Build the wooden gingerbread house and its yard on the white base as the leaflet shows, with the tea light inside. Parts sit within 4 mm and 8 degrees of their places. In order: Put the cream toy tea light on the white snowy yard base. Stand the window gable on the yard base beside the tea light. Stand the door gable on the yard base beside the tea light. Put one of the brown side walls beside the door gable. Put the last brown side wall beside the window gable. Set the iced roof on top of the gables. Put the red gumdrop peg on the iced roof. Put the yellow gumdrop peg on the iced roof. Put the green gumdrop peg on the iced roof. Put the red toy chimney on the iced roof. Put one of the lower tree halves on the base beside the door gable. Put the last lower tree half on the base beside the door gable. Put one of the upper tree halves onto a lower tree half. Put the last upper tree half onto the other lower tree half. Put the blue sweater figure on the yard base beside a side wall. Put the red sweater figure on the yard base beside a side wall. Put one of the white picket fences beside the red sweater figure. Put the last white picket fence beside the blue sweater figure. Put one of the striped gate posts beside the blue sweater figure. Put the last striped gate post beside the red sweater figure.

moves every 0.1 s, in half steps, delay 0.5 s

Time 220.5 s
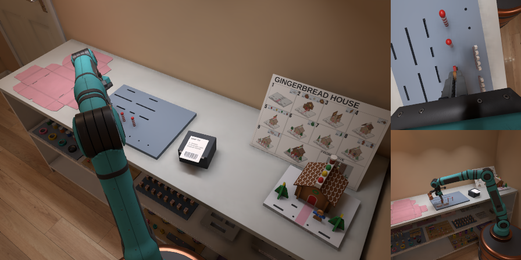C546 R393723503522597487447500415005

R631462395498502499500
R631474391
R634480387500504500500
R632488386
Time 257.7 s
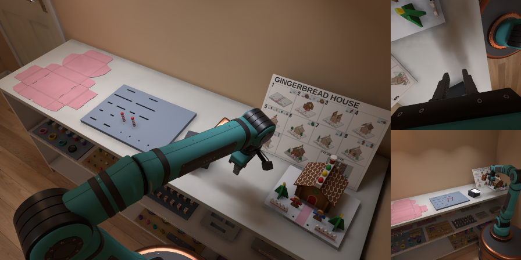C546 R524712406487598512433500426030

R361498602505504503500
R363498600504504505500
R363498600
R364498601504504505500
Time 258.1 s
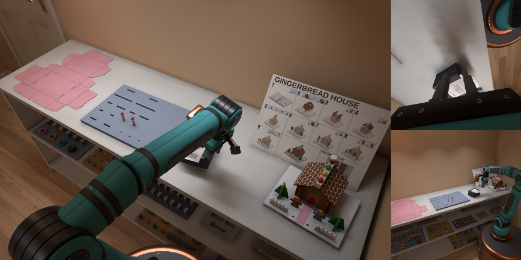C546 R500712424486598513432500427030

R363500603
R361500602504504505500
R361502602505504503500
R363504600504504505500
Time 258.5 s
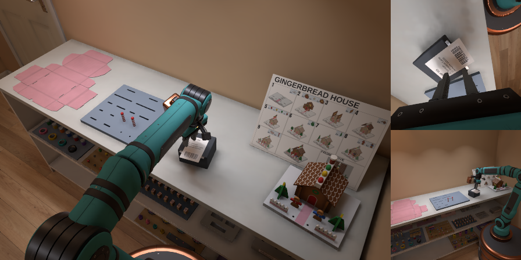C546 R478712441485598514430500429030

R364506601505504503500
R364510601504504505500
R367514601
R379520590504502505500
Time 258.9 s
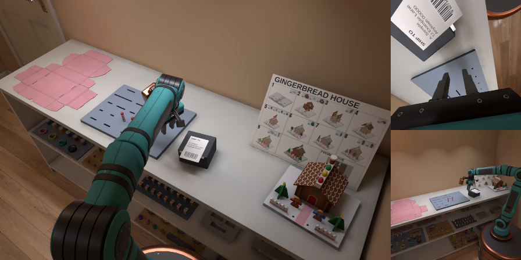C546 R459712455485598516429500430030

R397526578
R425532553
R453534534
R476524518
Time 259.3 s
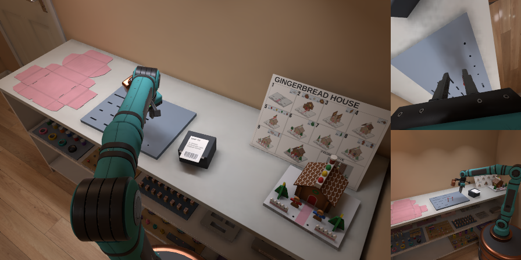C546 R438714471484597517427500432030

hold
hold
hold
hold
